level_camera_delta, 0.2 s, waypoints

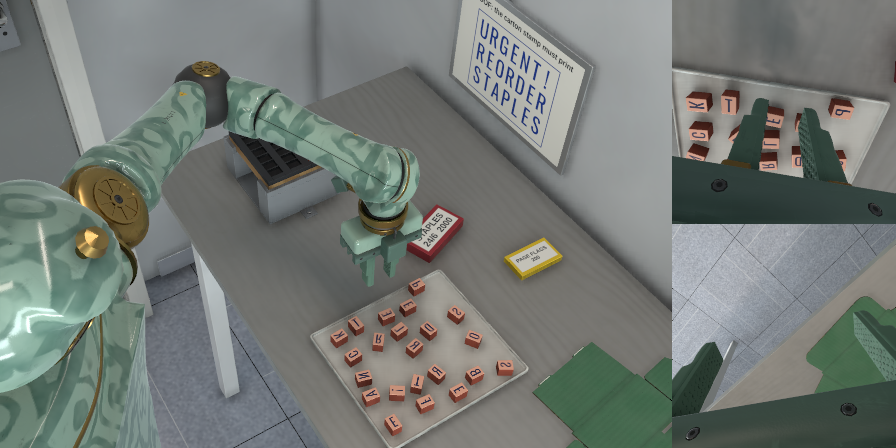R 106 804 144, 0 100 0, 2 0 100, 110. L 69 985 776, 0 100 -1, 88 0 47, 27. Base. Camera 1066, 0 75 66, 100 0 0

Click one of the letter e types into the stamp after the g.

R500500500500500500500 L513514471500501499500 B500500500
